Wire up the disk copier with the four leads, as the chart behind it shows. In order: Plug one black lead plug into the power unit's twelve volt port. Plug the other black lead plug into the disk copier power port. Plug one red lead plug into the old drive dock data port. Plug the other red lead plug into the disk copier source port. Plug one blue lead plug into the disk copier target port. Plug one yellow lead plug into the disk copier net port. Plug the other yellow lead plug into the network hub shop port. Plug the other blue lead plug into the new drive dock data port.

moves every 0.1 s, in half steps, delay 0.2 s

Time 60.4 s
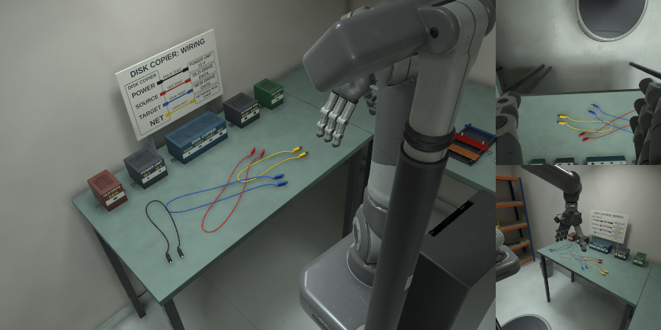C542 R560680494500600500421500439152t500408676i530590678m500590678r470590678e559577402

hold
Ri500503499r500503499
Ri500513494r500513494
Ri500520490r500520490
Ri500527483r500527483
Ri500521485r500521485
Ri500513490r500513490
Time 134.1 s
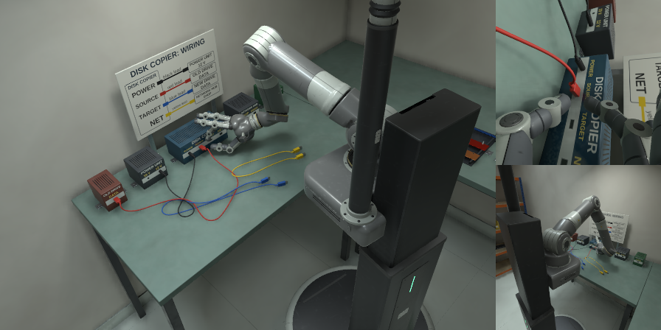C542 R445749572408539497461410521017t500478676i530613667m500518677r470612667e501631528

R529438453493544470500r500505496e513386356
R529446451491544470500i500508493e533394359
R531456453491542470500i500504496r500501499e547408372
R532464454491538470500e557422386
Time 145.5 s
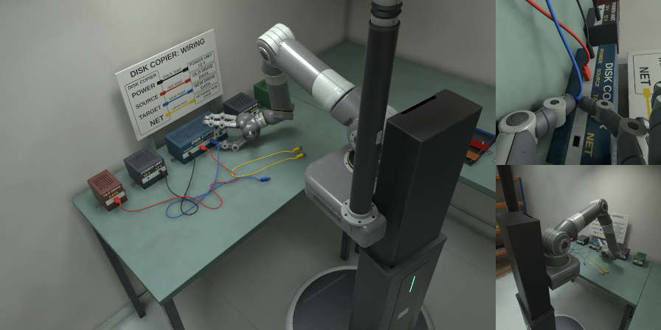C542 R449756579407536489463408515004t500483676i530606671m500511676r470595676e510642544

R482506509
R482506511
R482506511499500497500
hold
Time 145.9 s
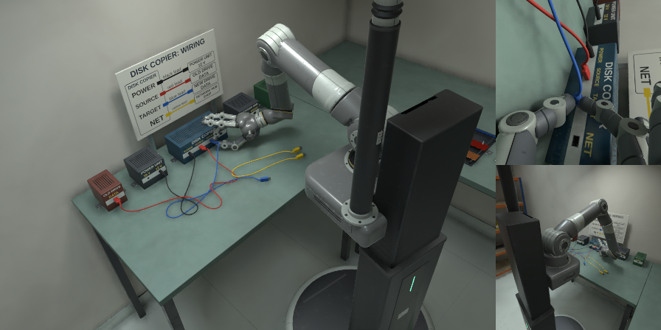C542 R449756579407536489462409516004t500483676i530606671m500511676r470594676e510642544

hold
R493502502t500515494m500481492
R501498498500500500500t500505498i500501500m500493498
R503498499t500499500m500501500
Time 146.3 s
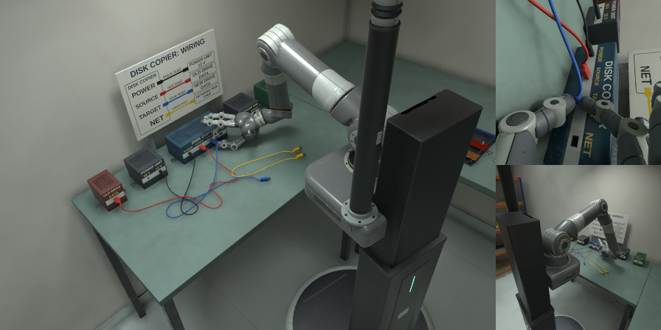C542 R448756580408537488462409516004t500483676i530606671m500511676r470594676e510642544

Rt500498500m500502500
R506496502t500497500i500500501m500503500
R511494504t500497499i500500501m500504500
R521488511t500496499i500508494m500506501r500514493
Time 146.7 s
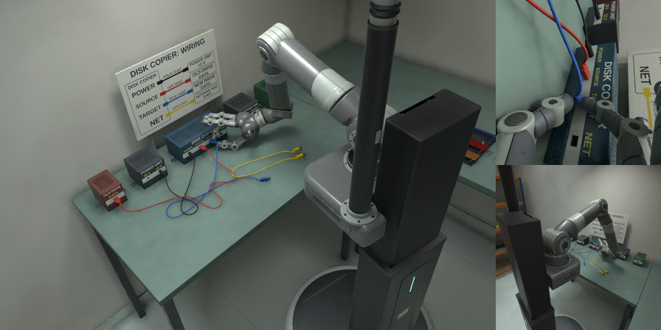C542 R449755580408536488462409516009t500480677i530607671m500513677r470594676e511642544

R530480517t500497499i500507495m500505501r500520489
R538460507500510494500i500514489m500505501r500520488
R544442489501520485500i500511491r500516489e498412449
R548430478501532477500i500510492r500511491e492386413
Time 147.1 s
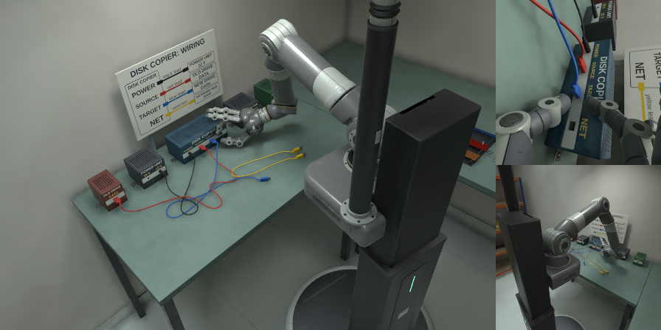C542 R455750582408538491461410517019t500477676i530614666m500519678r470612667e514636543

R548432476501542471500r500507494e494376386
R551440475501548466500i500503498r500503497e501380367
R553448474501548465500r500505496e511392360
R551458475501546465500e520410365
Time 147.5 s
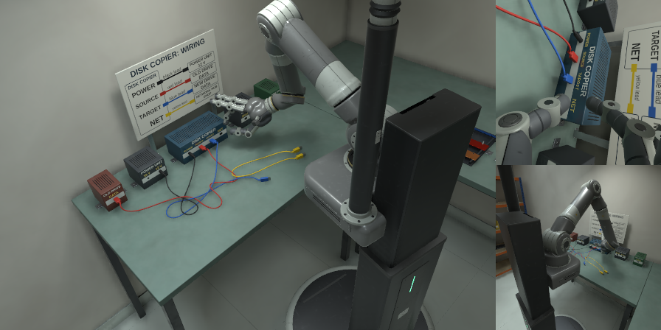C542 R466736578419556517450418530021t500476676i530624657m500520678r470621661e513611521

R549468474500542464500
R549478474498540461500i500502498r500501499
R549486474498540461500
R552492471498538461500
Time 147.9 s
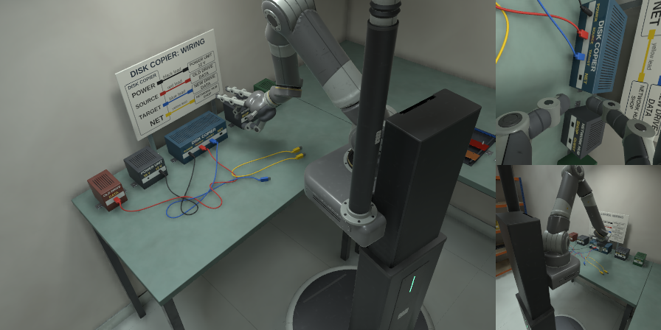C542 R478729573445574539443433547021t500476676i530623658m500521678r470625657e520594495

R555500470496538461500
R560510467493538458500
R563518464491536457500
R567530464488534456500
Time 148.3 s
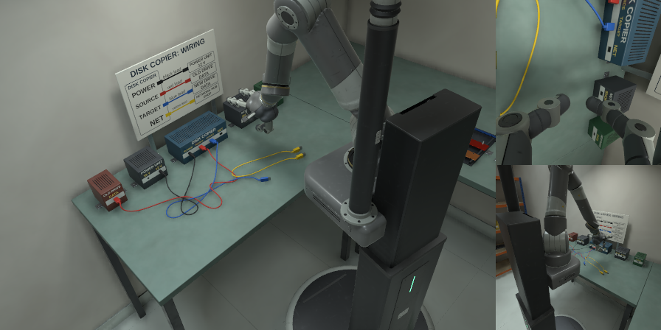C542 R491730567480586547442451565021t500476676i530623659m500521678r470625657e525588483

R570540460484534454500
R569548460481532456500
R565554463480530459500
R555554470482524466500
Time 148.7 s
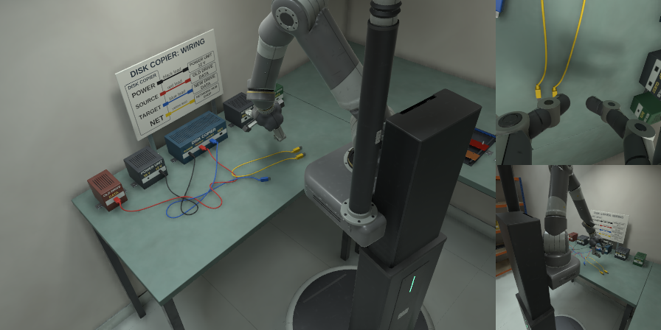C542 R507738558519591538449476583021t500476676i530623659m500521678r470625657e520592486

R541550480483518475500
R523534489488510485500
hold
hold
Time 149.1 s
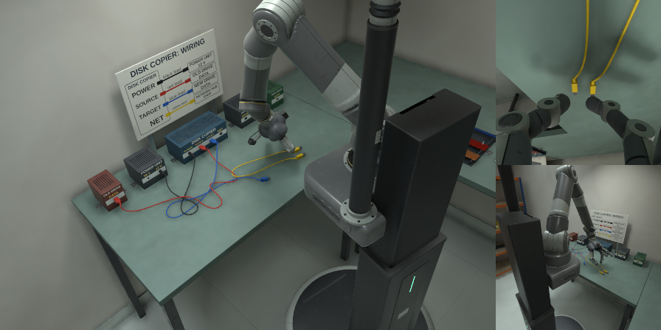C542 R517748553541588523459495591021t500476676i530623659m500521678r470625657e510600494

R500500500
hold
R507516504505498491500
R516538508511494480500
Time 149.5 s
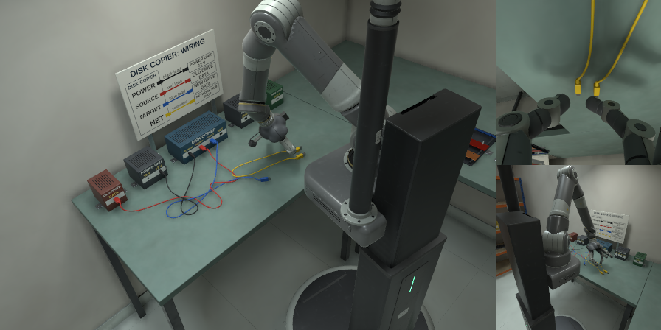C542 R517748553541588523459496591021t500476676i530623659m500521678r470625657e510601494

R520552509513492473500
R524552510514492471500
R520542509511494480500
R515530507505496491500
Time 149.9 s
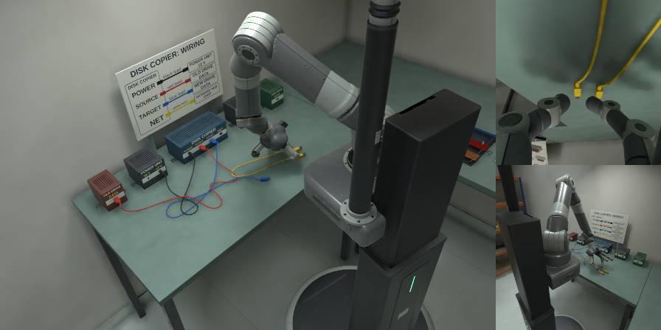C542 R521757555555577532454496589021t500476676i530623659m500521678r470625657e494616489

R509520505
R504514501
hold
hold
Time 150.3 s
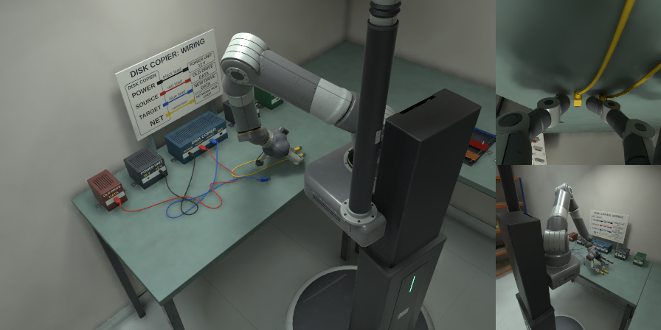C542 R524762557557574535452496588021t500477675i530623659m500521678r470625657e489622489

R500504500t500503500i500502498m500496500
hold
Rt500503501m500496500
Rt500504500m500496500
Rt500504500m500496500
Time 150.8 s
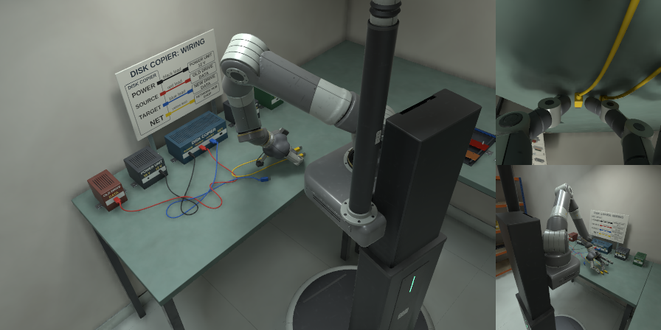C542 R524762556557574535452496588016t500478675i530622659m500517678r470625657e489622489

Rt500505500m500495500
Rm500495500
Rt500501500m500499500
Rt500505498i500501499m500492496r500497502
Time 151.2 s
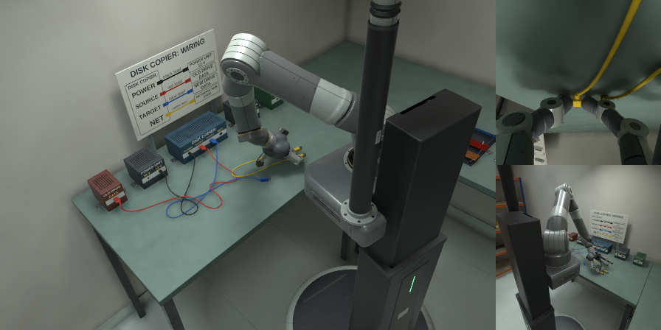C542 R524762556558574534452496588010t500480676i530622660m500514678r470625657e489622489

Rt500509496i500497502m500485493r500493506
Rt500512495i500493505m500482492r500493506
Ri500493506r500492506
Rt500512496i500495504r500492506
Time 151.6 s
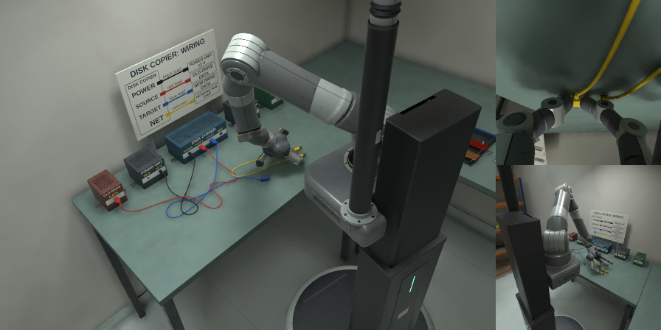C542 R524762556558574534452496588007t500481675i530618663m500512677r470620661e489622489

Ri500495504r500492506
Ri500494504r500492505
R500496500r500492505
R500476500r500492505
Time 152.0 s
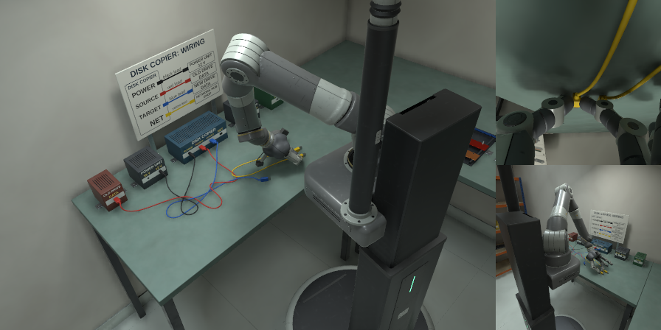C542 R524762556557574535452495588006t500482675i530614666m500511677r470611668e489622488

R502454501i500494504r500492504
R497442503499500504500t500509496i500494504m500486494
R487438506498496512500t500506497m500491496r500496502
R467432516497488527500t500504498m500493497r500495502
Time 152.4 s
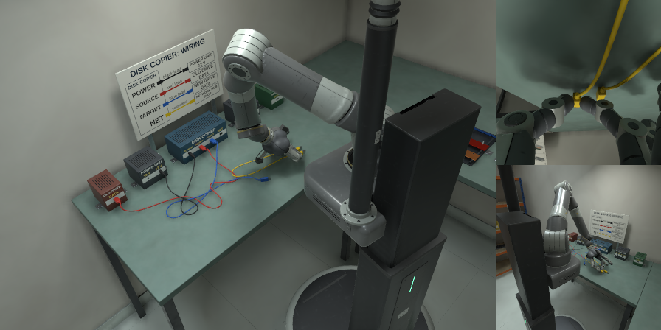C542 R523755557556575535452495588006t500482675i530608670m500512678r470600674e495615487

R450430523498482537500t500505498m500492497
R437440529497476546500i500500499r500497501
R429456535498472550500t500507498m500490496
R429468535500472551500t500508497i500499500m500488495
